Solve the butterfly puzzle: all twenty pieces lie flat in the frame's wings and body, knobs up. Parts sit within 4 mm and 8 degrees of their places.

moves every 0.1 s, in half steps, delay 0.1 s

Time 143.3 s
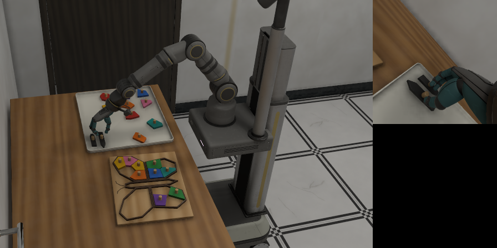C536 R432801647500600500404500471025t513520605i520558605m506558605e520719685

R500528500
R500532500i500496500m500495500
R500524500t500505500i500496500m500494500
Rt500504500i500496500m500495500
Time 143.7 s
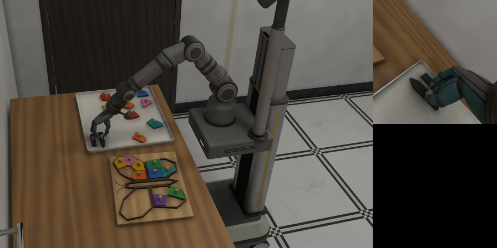C536 R432805647500600500404500471014t513526605i520554605m506552606e519720684

Rt500505500i500496500m500494500
R500500502t500505500i500496500m500494500
Rt500500499i500496500m500499499
Rt500499499i500496500
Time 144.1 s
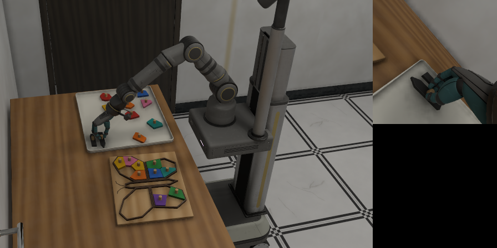C536 R432806647500600500404500471007t513529605i520549605m506548607e519720684

Ri500495500
R500494502t500504499i499500500m500497499
R500484502t500509498i499500499m499496499
R500464500t500508498
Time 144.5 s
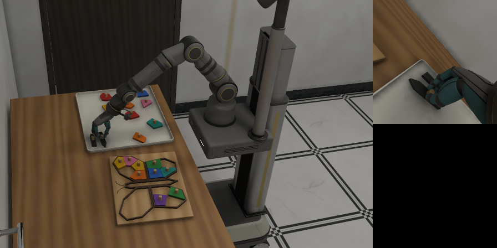C536 R432805647500600500404500471006t513529604i520548605m506548605e519720685

R502444498t500506499
R510434488500494502500t500504499i500498499
R526440476500482500500
R547456453500468500500
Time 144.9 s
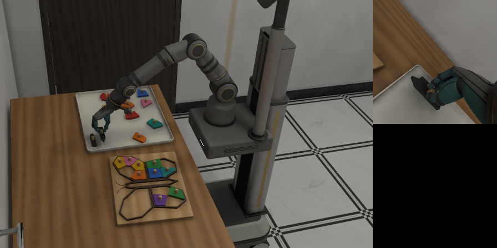C536 R433797646500600500405500470005t513530604i520548605m505548605e521718686

R569474431500452500500
R589490409500440500500
R603498395500428500500t500505499i499498500m500496499
R613500386500422500500t500506498m500496498
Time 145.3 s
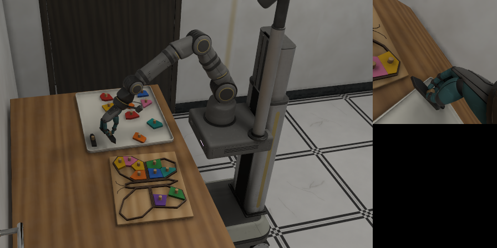C536 R444793634499600500416500445005t513530604i520548605m505548605e526714689

R616500382500420500500t500507498i499497499
R616498380500420498500m500496498
R616500380500420498500
R616498378498418498500
